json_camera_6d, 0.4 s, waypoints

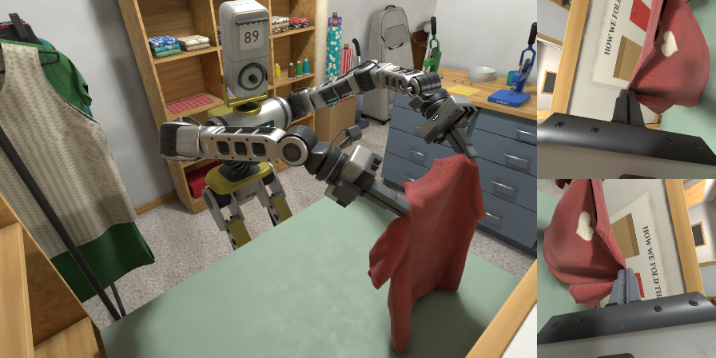R 228 49 519, 84 53 -11, 22 -53 -82, 2. L 426 -51 636, 20 85 -49, -23 53 82, 2. Base. Camera 1523, -7 -82 -57
{"right": {"position": [0.228, 0.049, 0.519], "rotation": [0.488, -0.666, 0.564, 0.223, -0.530, -0.818], "gripper": 0.002}, "left": {"position": [0.426, -0.051, 0.636], "rotation": [-0.953, 0.051, -0.298, -0.228, 0.528, 0.818], "gripper": 0.002}, "base": [0.000, 0.000, 0.000]}

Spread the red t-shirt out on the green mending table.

{"right": {"position": [0.209, 0.073, 0.572], "rotation": [0.496, -0.683, 0.536, 0.270, -0.465, -0.843], "gripper": 0.000}, "left": {"position": [0.406, -0.026, 0.691], "rotation": [-0.945, 0.036, -0.324, -0.271, 0.466, 0.842], "gripper": 0.000}, "base": [0.000, 0.000, 0.000]}
